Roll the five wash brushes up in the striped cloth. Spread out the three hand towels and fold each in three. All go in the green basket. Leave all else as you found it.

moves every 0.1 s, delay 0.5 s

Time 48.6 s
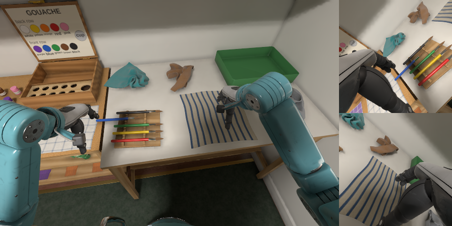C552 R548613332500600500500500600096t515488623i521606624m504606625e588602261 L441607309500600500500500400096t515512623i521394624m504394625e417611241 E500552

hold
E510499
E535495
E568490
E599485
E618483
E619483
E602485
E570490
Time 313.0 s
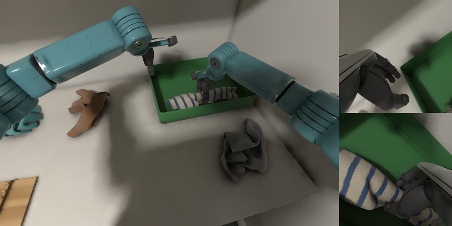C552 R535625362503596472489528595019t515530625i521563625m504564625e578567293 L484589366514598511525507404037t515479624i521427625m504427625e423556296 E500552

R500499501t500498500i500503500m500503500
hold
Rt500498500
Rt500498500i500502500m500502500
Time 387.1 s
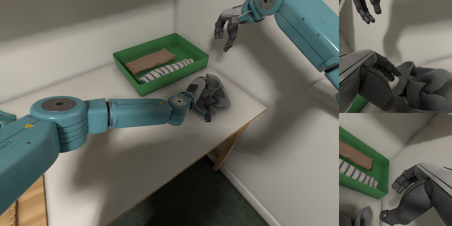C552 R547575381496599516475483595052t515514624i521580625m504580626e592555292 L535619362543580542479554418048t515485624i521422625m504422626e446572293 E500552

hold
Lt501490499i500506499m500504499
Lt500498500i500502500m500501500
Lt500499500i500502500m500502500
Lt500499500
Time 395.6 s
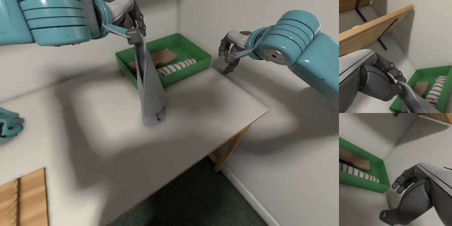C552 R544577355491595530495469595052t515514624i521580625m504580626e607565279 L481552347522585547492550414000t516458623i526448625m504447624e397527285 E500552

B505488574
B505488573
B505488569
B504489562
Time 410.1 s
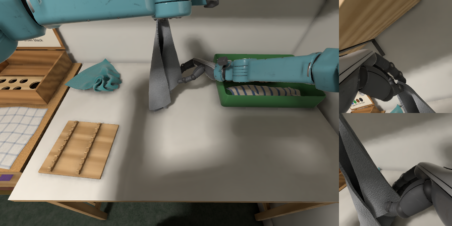C552 R510602366415550482478498598019t515531624i521564626m504566625e585545296 L494550368499584554536550422000t515458623i526448625m504446624e435524298 E500552

Rt500503499i500497499m500498499
Rt500508497i500494498m500496499
Rt499500501i500499501m500497501
Rm500498501
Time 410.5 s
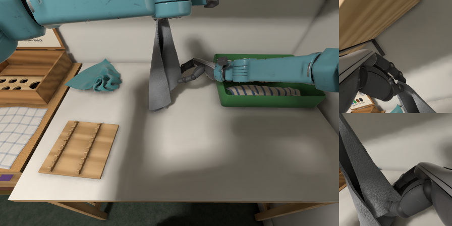C552 R510602366415550482478498598014t515533624i521561625m504563625e585545296 L494550368499584554536550422000t515458623i526448625m504446624e435524298 E500552

Rt500501500i500499500
Rt502514495i499491496m500496498
Rt503523491i499485494m500493497
hold
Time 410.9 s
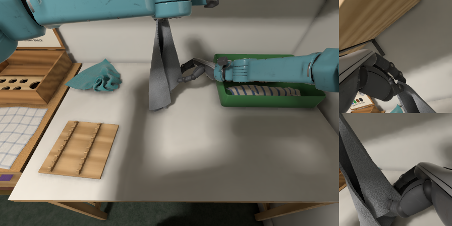C552 R510602366415550482478498598006t516538622i521557624m504561624e585545296 L494550368499584554536550422000t515458623i526448625m504446624e435524298 E500552

hold
Rt503518492i498486494m500496498
Ri498485494m500495498
Rt503519492
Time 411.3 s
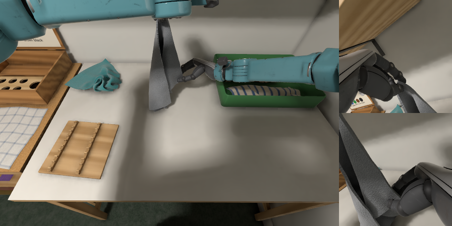C552 R510602366415550482478498598002t516540622i521555624m504559625e585545296 L494550368499584554536550422000t515458623i526448625m504446624e435524298 E500552

hold
Rm501495498
Rt503520491i499484493
hold
hold
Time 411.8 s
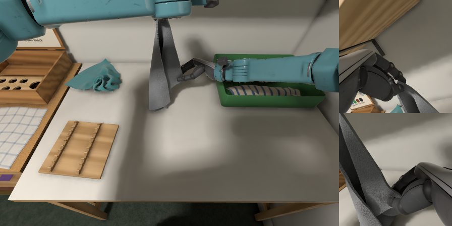C552 R510602366415550482478498598000t515542622i520556625m504555623e585545296 L494550368499584554536550422000t515458623i526448625m504446624e435524298 E500552

hold
hold
R500500499
hold
hold
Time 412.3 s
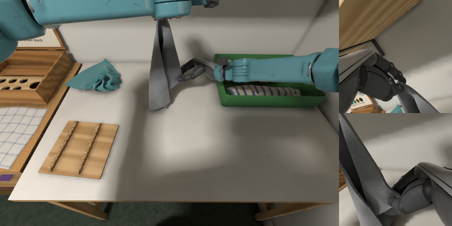C552 R510602366415550482478498598000t514543622i520556625m504555624e585545296 L494550368499584554536550422000t515458623i526448625m504446624e435524298 E500552

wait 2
R505497500502501498500 L497500501499502500500
R509493500504502496500 L495501501499504501500
R510489500505502495500 L493501500500505501500
R510489500504502495500 L494502500500506501500
R510488500504502495500 L493502501499505501500
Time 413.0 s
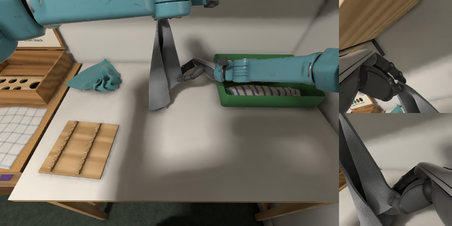C552 R510602366415550482478498598000t514543622i520556625m504555624e585545296 L494550368499584554536550422000t515458623i526448625m504446624e435524298 E500552

R510488500505502495500 L494502501499505501500
R511487500505502495500 L495501500500505501500
R510486500504502494500 L494501500500505501500
R510485500505503493500 L494501501500505501500
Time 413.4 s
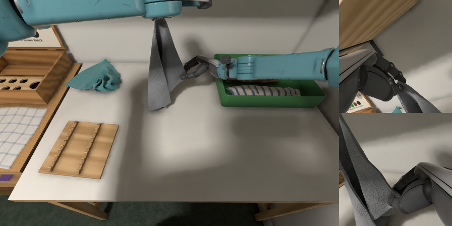C552 R514599366418556487480494598000t514543622i520556625m504555624e589542295 L492550368501585553531550419000t515458623i526448625m504446624e431525298 E500552

R511484500506504492500 L495501501499505501500
R512483499507504491500 L495501501499504501500
R512482500507505490500 L495501501500504501500
R511481500507505490500 L495502501500504501500
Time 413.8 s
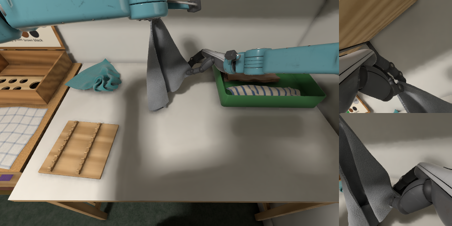C552 R518594366422562494483489598000t514543622i520556625m504555624e594536292 L490551368503585552524550417000t515458623i526448625m504446624e426525297 E500552

R511480500506505491500 L495502501500504501500
R510480500506505491500 L496501501500504501500
R509480500507505490500 L496501501500504501500
R507481500507505490500 L496501501500504501500
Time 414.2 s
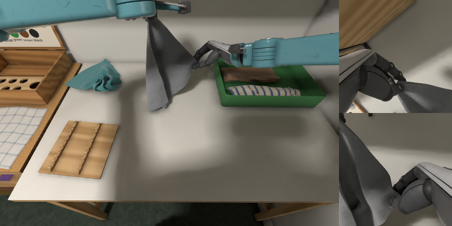C552 R524587367430572504487482597000t514543622i520556625m504555624e599529289 L488552369505586551518550415000t515458623i526448625m504446624e421526296 E500552

R506481500506505491500 L497501500500504501500
R505481500506505491500m500494497 L497501500500503501500
R503481500506506490500e497485495 L497501500500502501500
R502482500505506490500i500483493e497489497 L498501500499502500500e496497498
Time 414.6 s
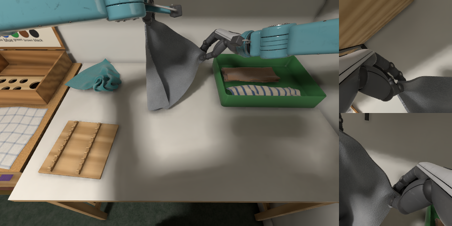C552 R529579367442580517492474596000t514543622i520556625m504555624e601521285 L486552369507586551512550414000t515458623i526448625m504446624e417527295 E500552

R502482501505506491500e497492498 L498501500499502500500
R501481501505506491500e496493499 L498501500500502500500
R501482500505506491500e496493499 L498502500500502501500
R501482500505506491500e495494500 L498501500500502501500
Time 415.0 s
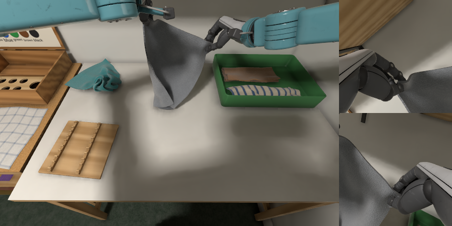C552 R532571368455585529495465594000t514543622i520556625m504555624e601513283 L485553369508586551506550414000t515458623i526448625m504446624e415527294 E500552

R501482500506506491500e494495501 L498500500500502500500
R499482500506506490500e492493501 L499501500500503500500
R498483501505506491500e488489501 L499501500
R499490501503504495500
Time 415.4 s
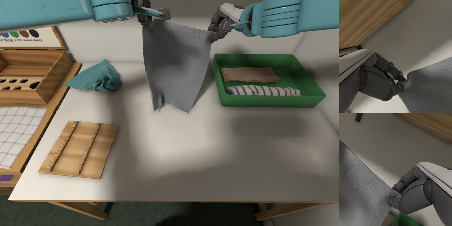C552 R533563368470587539498459591000t514543622i519556625m504555624e600509281 L484554369510586550504550413000t515458623i526448625m504446624e413527293 E500552

R500496500
hold
hold
hold
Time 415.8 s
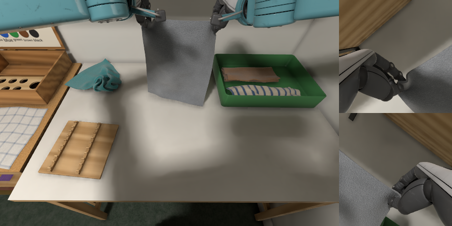C552 R534556369486587548500451587000t514543622i519556625m504556624e597506281 L483554369511586550500550413000t515458623i526448625m504446624e411527293 E500552

hold
hold
hold
hold
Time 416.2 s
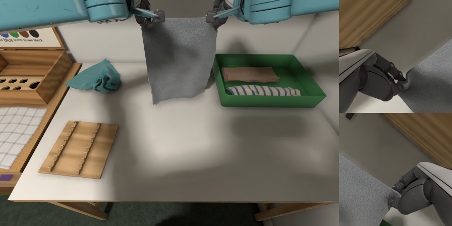C552 R534554369490586550501450587000t514543622i519556625m504556624e595504282 L483554369511586550500550413000t515458623i526448625m504446624e411527293 E500552

hold
hold
hold
hold
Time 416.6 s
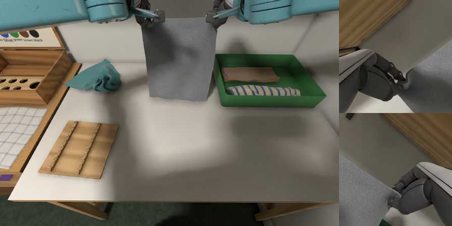C552 R534554369490586550501450587000t514543622i519556625m504556624e595504282 L483554369511586550500550413000t515458623i526448625m504446624e411527293 E500552

hold
hold
hold
hold
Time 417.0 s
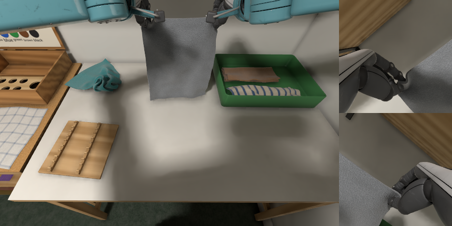C552 R534554369490586550501450587000t514543622i519556625m504556624e595504282 L483554369511586550500550413000t515458623i526448625m504446624e411527293 E500552

hold
hold
hold
hold
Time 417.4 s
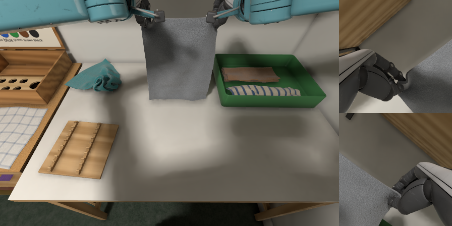C552 R534554369490586550501450587000t514543622i519556625m504556624e595504282 L483554369511586550500550413000t515458623i526448625m504446624e411527293 E500552

hold
hold
hold
hold
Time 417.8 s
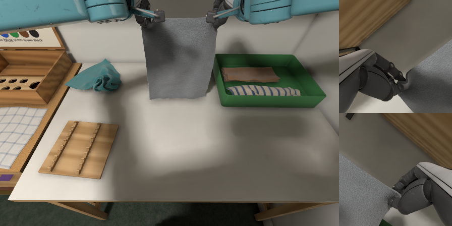C552 R534554369490586550501450587000t514543622i519556625m504556624e595504282 L483554369511586550500550413000t515458623i526448625m504446624e411527293 E500552

hold
hold
hold
hold
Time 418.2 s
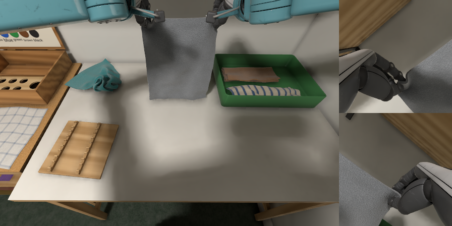C552 R534554369490586550501450587000t514543622i519556625m504556624e595504282 L483554369511586550500550413000t515458623i526448625m504446624e411527293 E500552

hold
hold
hold
hold
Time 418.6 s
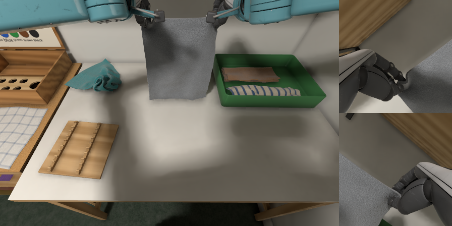C552 R534554369490586550501450587000t514543622i519556625m504556624e595504282 L483554369511586550500550413000t515458623i526448625m504446624e411527293 E500552

hold
hold
hold
hold
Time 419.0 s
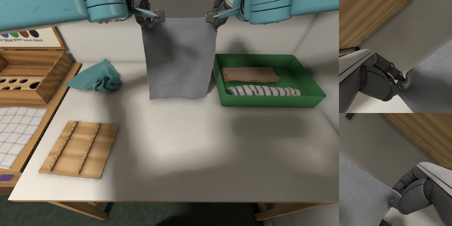C552 R534554369490586550501450587000t514543622i519556625m504556624e595504282 L483554369511586550500550413000t515458623i526448625m504446624e411527293 E500552

hold
R500504494499500500500 L500503494
R500507487 L500507487499501501500
R500509484498500500500 L500509484498500500500
